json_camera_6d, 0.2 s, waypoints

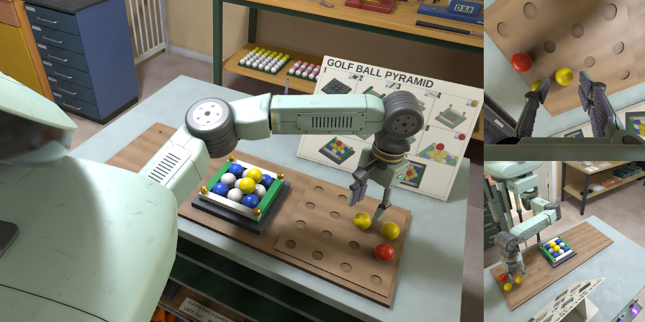R 288 101 860, -4 77 64, -58 -54 61, 52. Base. Camera 703, 4 -77 -64
{"arm": {"position": [0.288, 0.101, 0.860], "rotation": [-0.814, 0.344, -0.468, -0.580, -0.539, 0.611], "gripper": 0.052}, "base": [0.000, 0.000, 0.000]}

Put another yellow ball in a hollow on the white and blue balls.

{"arm": {"position": [0.289, 0.103, 0.862], "rotation": [-0.813, 0.349, -0.465, -0.581, -0.538, 0.611], "gripper": 0.052}, "base": [0.000, 0.000, 0.000]}
